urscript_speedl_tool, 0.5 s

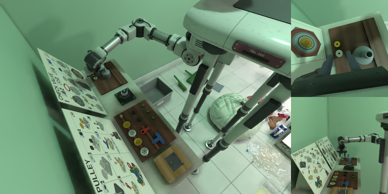R -329 681 689, -28 86 43, 83 0 55, 42. Base. Camera 744, -1 80 60, 100 1 0

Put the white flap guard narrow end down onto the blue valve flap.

speedl(in_tool([0.000, -0.007, 0.031, -0.09, -0.01, 0.15]), a=5)
rq_move(159)
set_base([0.000, 0.000, 0.000])
